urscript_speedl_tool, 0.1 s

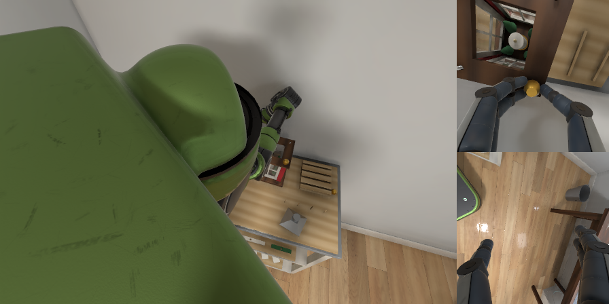R 404 887 -251, 43 90 2, 90 -43 3, 126, tips 0 -75 146, 12 74 147, -12 74 147. L 179 788 669, 4 100 0, -98 4 18, 19, tips 0 19 145, 12 -17 146, -12 -17 146. Base. Head 68 55. Camera 998, 0 82 58, 100 0 0

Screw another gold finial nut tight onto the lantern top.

speedl(in_tool([0.000, 0.000, 0.000, 0.00, 0.00, 0.00]), a=5) # right
rq_move(0) # right
set_thumb([0.000, 0.000, 0.000]) # right
set_index([0.000, 0.000, 0.000]) # right
set_middle([0.000, 0.000, 0.000]) # right
speedl(in_tool([-0.007, -0.002, -0.003, 0.02, 0.14, 2.17]), a=5) # left
rq_move(249) # left
set_thumb([0.000, 0.000, 0.000]) # left
set_index([0.000, 0.000, 0.000]) # left
set_middle([0.000, 0.000, 0.000]) # left
set_base([0.000, 0.000, 0.00])
set_head([0.00, 0.00])
